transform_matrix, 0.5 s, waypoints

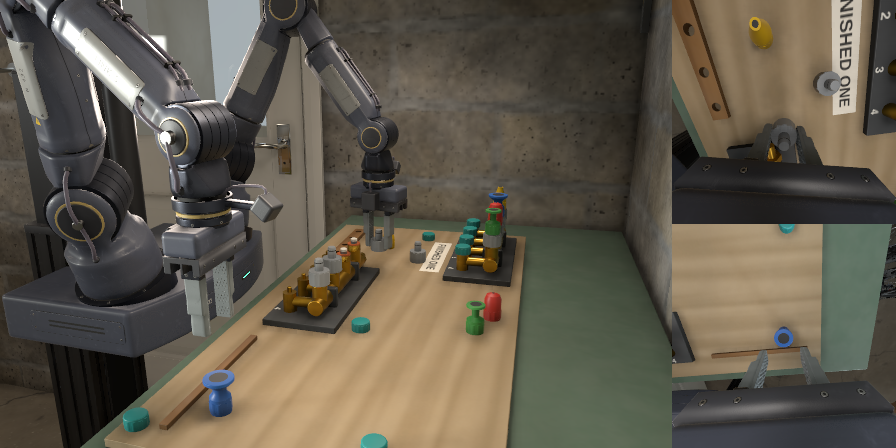R 348 -336 145, 0 0 -100, 1 -100 0, 46. L 400 239 68, 0 0 -100, 97 -23 0, 33. Base. Camera 715 -909 447, -32 91 -27, 94 33 -3
right matrix: 1.000 0.009 0.002 0.348 0.009 -1.000 0.001 -0.336 0.002 -0.001 -1.000 0.145; gripper: 0.046
left matrix: 0.226 0.974 0.001 0.400 0.974 -0.226 -0.002 0.239 -0.002 0.002 -1.000 0.068; gripper: 0.033
base: 0.000 0.000 0.000

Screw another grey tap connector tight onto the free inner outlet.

right matrix: 1.000 0.009 0.002 0.348 0.009 -1.000 0.002 -0.336 0.002 -0.002 -1.000 0.145
left matrix: -0.487 0.873 0.005 0.385 0.873 0.487 0.001 0.149 -0.001 0.005 -1.000 0.141; gripper: 0.000
